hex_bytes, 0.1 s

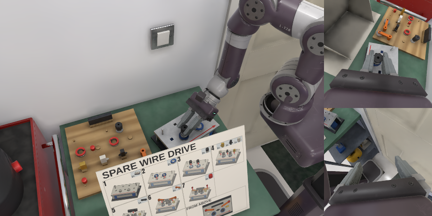R 679 696 861, -66 74 9, 23 9 97, 94. L 79 763 536, -59 68 -43, -59 1 81, 25. Base. Camera 884, 0 77 63, 100 0 0

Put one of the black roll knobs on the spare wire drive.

8008008008008008000007ED7FD81A800800800FFF800800800
